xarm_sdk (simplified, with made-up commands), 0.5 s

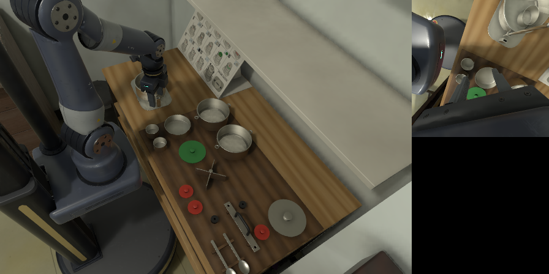R 319 120 168, 0 1 -100, 76 65 1, 55. Base. Camera 69 -564 907, 35 48 -80, 86 -51 7
arm.set_servo_cartesian([319.1, 119.8, 167.5, 179.6, -0.2, 130.6])
arm.set_gripper_position(422)
base.move(0.0, 0.0, 0.0)

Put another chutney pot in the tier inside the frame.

arm.set_servo_cartesian([284.9, 35.0, 93.0, 179.4, 0.2, 117.9])
